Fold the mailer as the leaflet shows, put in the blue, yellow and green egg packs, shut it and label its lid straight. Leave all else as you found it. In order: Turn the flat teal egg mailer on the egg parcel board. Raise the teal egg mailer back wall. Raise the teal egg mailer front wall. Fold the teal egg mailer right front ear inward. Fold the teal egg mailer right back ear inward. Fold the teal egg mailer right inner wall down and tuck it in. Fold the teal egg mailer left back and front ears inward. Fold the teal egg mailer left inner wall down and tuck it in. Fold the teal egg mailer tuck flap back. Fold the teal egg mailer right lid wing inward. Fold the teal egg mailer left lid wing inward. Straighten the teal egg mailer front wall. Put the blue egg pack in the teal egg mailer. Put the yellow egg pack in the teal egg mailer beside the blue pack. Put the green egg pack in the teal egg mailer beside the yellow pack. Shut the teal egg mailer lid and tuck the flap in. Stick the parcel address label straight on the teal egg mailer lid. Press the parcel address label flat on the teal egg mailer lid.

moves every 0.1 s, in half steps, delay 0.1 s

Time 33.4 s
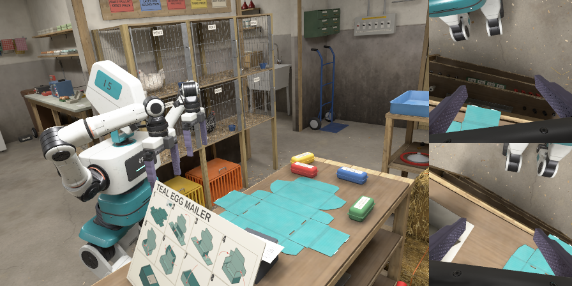C520 R446621488500600500542500591128e376569464 L468625570500600500542500591128e461572643

hold
R500496500 L500496500
R500488500e500488500 L500488500e500488500
R500478500e500476500 L500478500e500476500
R500468500e500466500 L500468500e500466500
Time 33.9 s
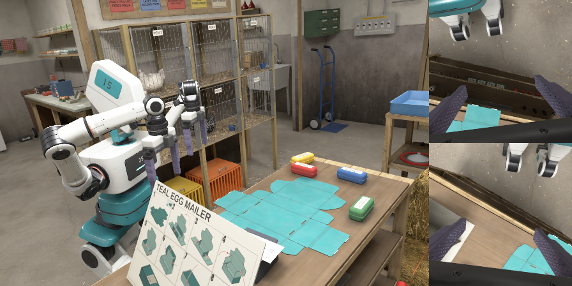C520 R446619488500600500542500591128e377568464 L469623570500600500542500591128e461571643

R500458500e500462500 L500458500e500460500
R500450500e502458502 L500450500e498456498
R500452500e502458502 L500452500e498458498
R500458500e500460502 L500458500e500460500
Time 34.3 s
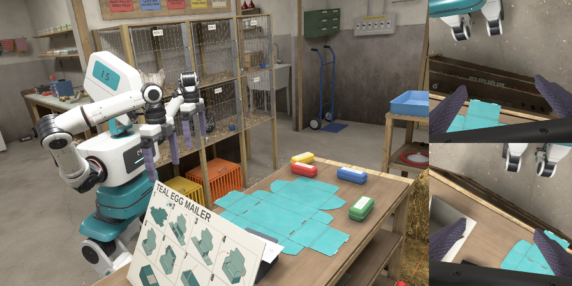C520 R446609488500600500542500591128e377560465 L469613570500600500542500591128e461563643

R500460500e500460500 L500460500e500462500
R500462500e500460500 L500462500e502462500
R500462500e500460500 L500462500e502460500
R500460500e500460500 L500460500e500458500
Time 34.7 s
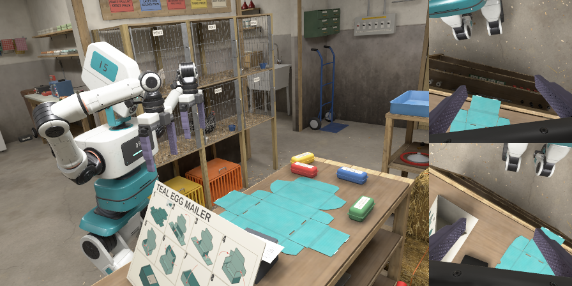C520 R446599488500600500542500591128e377549465 L468603570500600500542500591128e461552643

R500458500e500460500 L500458500e500458500
R500460500e500460498 L500462500e500460500
R500462500e500460500 L500462500e500460500
R500462500e500460500 L500460500e500460500
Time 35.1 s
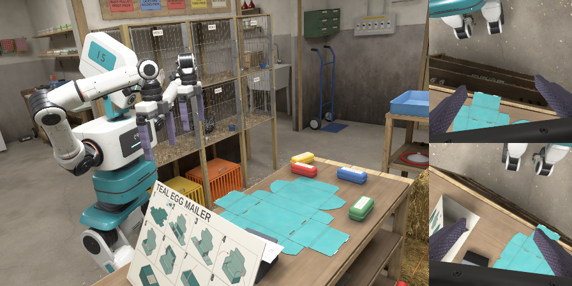C520 R446591488500600500542500591128e377542465 L468595570500600500542500591128e461545643

R500460500e500460500 L500460500e500460500
R500460500e500460500 L500460500e500460500
R500460500e500460500 L500460500e500460500
R500460500e500460500 L500460500e500460500
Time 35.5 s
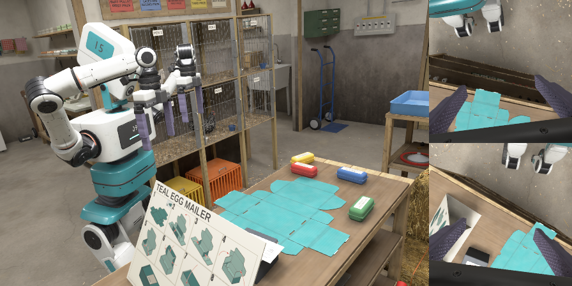C520 R446581488500600500542500591128e377531465 L468585570500600500542500591128e461534643

R500460500e500460500 L500460500e500460500
R500464500e500460498 L500464500e500460500
R500472500e498462496 L500472500e502462502
R500482500e498472498 L500482500e502472502
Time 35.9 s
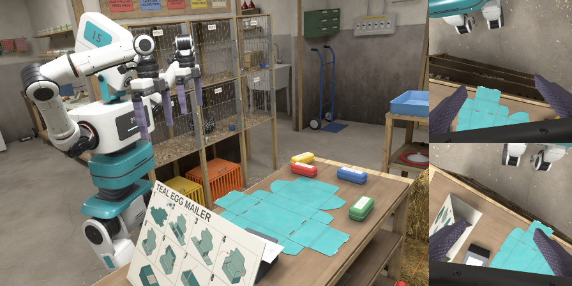C520 R446574488500600500542500591128e377522464 L468578570500600500542500591128e461525643

R500492500 L500492500
hold
hold
hold
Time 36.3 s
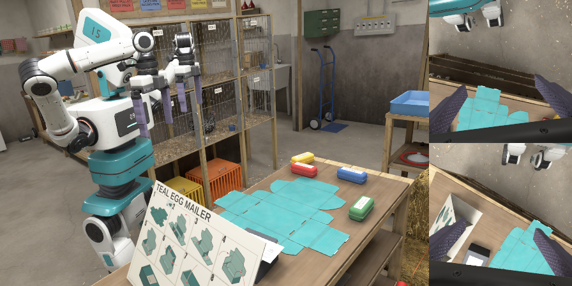C520 R446573488500600500542500591128e376521464 L468577570500600500542500591128e461524643

hold
B501500504
B502500512
B503500520
B504500528
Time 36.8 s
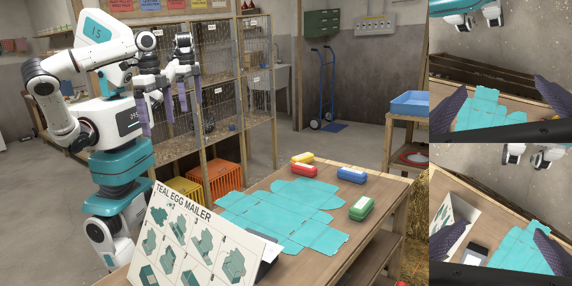C520 R449573490500600500539500592128e381521464 L469577572500600500539500592128e459524646

B505500536
R502500500 L500500502 B506500544
B507501550
R502500502 B508501557
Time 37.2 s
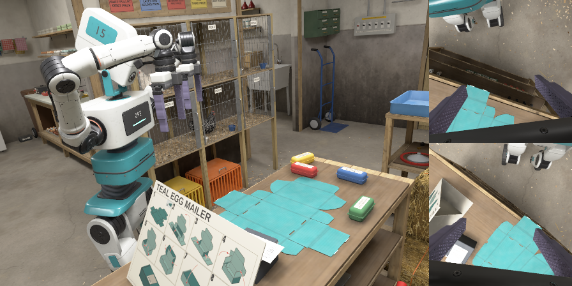C520 R462573499500600500527500596128e397521465 L471577584500600500527500596128e452524655

B509500562
B509500567
B510501572
L500500502 B511501576
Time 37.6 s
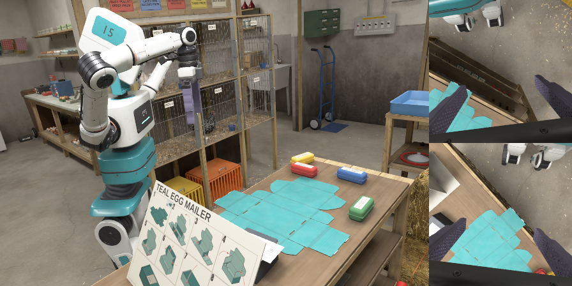C520 R477573515500600500509500600128e416521468 L470577599500600500509500600128e441524664

B511501578
B511501580
B511501581
R500498502 B511501581
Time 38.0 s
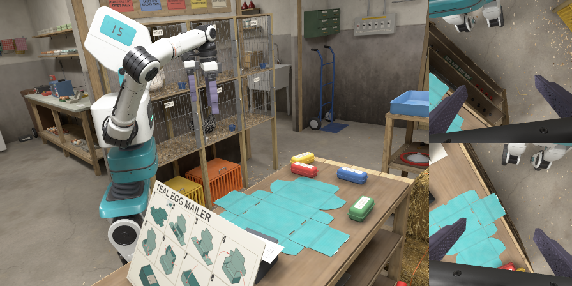C520 R492573539500600500485500599128e444521480 L466577620500600500485500599128e422524676

B511501580
B511501579
B511500577
B511500573
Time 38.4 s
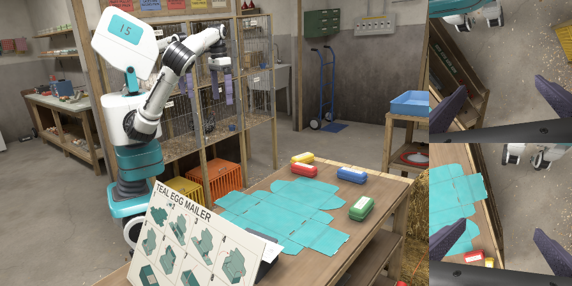C520 R502572571500600500459500591128e475521503 L455577641500600500459500591128e394524684

B510501569
B509501565
R498500500 B508500560
B507500553
